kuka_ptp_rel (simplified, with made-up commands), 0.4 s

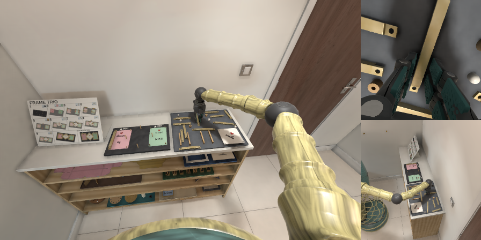R joints 85 35 80 67 91 77 -144, 929 -272 29, 0 0 -100, -7 -100 0, 25. Torso joints 718. Base. Head -9 40. Camera 134 -13 725, 75 -11 -65, -15 -99 0

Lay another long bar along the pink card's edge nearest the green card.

PTP_REL {A1 -0.14, A2 -0.19, A3 -0.10, A4 -0.31, A5 0.07, A6 0.05, A7 -0.26}
